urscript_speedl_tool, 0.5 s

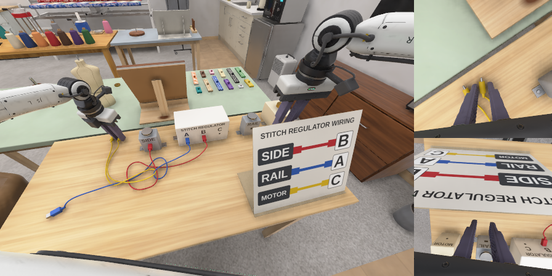R 245 333 358, -1 100 8, -99 0 -14, 28. L -394 491 446, 3 99 14, 97 0 -23, 22. Base. Head 6 48. Camera 1347, 0 74 67, 100 0 0

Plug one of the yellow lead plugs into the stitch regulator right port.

speedl(in_tool([0.000, 0.000, 0.000, 0.00, 0.00, 0.00]), a=5) # right
rq_move(199) # right
speedl(in_tool([0.000, -0.001, 0.001, 0.00, 0.01, 0.00]), a=5) # left
rq_move(255) # left
set_base([0.000, 0.000, 0.000])
set_head([0.00, 0.00])
